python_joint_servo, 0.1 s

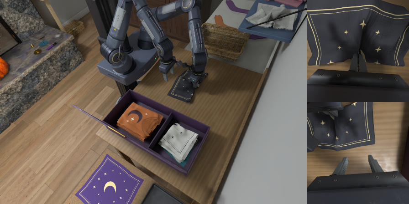R joints -72 53 -68 118 44 47 -19, 383 -83 106, 5 4 -100, 0 -100 -4, 59. L joints -10 66 21 75 -45 60 -132, 531 -8 19, -2 0 -100, 3 100 0, 2. Torso joints 484. Base. Camera 807 -731 936, -39 42 -82, 82 56 -10
right.servo_j([-1.260, 0.929, -1.188, 2.058, 0.762, 0.818, -0.324])
right.gripper.move(0.059)
left.servo_j([-0.171, 1.147, 0.370, 1.303, -0.785, 1.040, -2.298])
left.gripper.move(0.002)
torso.move(0.484)
base.move(0.000, 0.000, 0.000)

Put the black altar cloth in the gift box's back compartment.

right.servo_j([-1.262, 0.984, -1.151, 2.004, 0.779, 0.835, -0.262])
left.servo_j([-0.168, 1.146, 0.380, 1.287, -0.770, 1.066, -2.314])
